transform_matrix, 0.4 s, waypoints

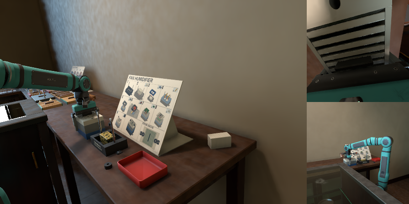R 463 285 33, 0 0 -100, -100 -9 0, 110. Camera 250 -765 407, 50 82 -27, 84 -54 -10
matrix: 0.089 -0.996 -0.003 0.463 -0.996 -0.089 0.002 0.285 -0.002 0.003 -1.000 0.033; gripper: 0.110

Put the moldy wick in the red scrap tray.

matrix: -0.044 -0.999 -0.004 0.465 -0.999 0.044 -0.004 0.270 0.004 0.004 -1.000 0.191
